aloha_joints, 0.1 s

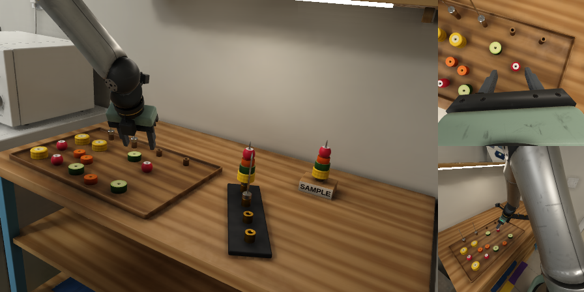R joints 8 27 -28 118 68 39 71, 518 -192 98, 46 18 -87, 36 -93 0, 60. Torso joints 533. Base. Camera -179 -795 454, 82 44 -36, 49 -86 8
[0.142, 0.471, -0.495, 2.061, 1.182, 0.683, 1.248, 0.55, 0.533, 0.000, 0.000, 0.000]

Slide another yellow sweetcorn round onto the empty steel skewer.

[0.066, 0.448, -0.468, 2.076, 1.160, 0.669, 1.260, 0.55, 0.534, 0.000, 0.000, 0.000]
